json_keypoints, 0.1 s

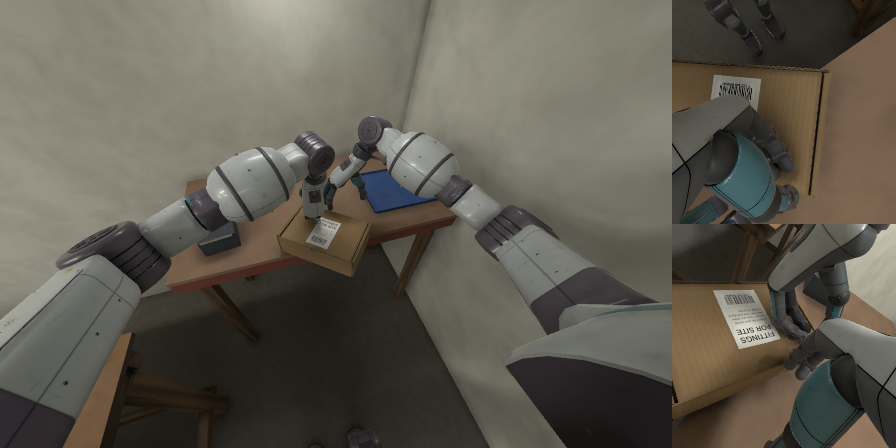R 715 -232 111, 0 -13 -99, 4 99 -13, 102, tips 22 -3 154, 29 122 154, 6 118 155. L 723 -94 118, 70 -1 -71, 71 -1 70, 17, tips 21 -39 153, 30 -77 155, 6 -76 154. Base. Camera 141 -22 664, 64 -19 -75, -28 -96 0
{"right": {"points": [714.7, -216.2, 229.7, 712.6, -292.2, 118.6, 717.1, -171.3, 102.8], "thumb": [21.7, -2.6, 153.5], "index": [29.0, 121.6, 153.7], "middle": [5.8, 118.0, 154.8]}, "left": {"points": [638.9, -93.1, 203.3, 736.2, -94.4, 130.7, 710.1, -94.1, 105.0], "thumb": [21.4, -39.2, 153.0], "index": [29.5, -76.7, 154.9], "middle": [6.2, -75.8, 153.7]}, "base": [0.0, 0.0, 0.000]}

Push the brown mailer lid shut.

{"right": {"points": [712.8, -214.4, 229.6, 711.1, -292.7, 119.4, 712.4, -169.4, 102.1], "thumb": [20.8, -2.9, 153.6], "index": [37.0, 125.6, 152.7], "middle": [5.8, 118.2, 154.8]}, "left": {"points": [640.9, -94.4, 196.0, 740.5, -94.6, 126.2, 712.6, -94.2, 97.8], "thumb": [21.4, -39.3, 152.8], "index": [29.6, -77.2, 154.6], "middle": [4.2, -83.8, 156.7]}, "base": [0.0, 0.1, 0.000]}
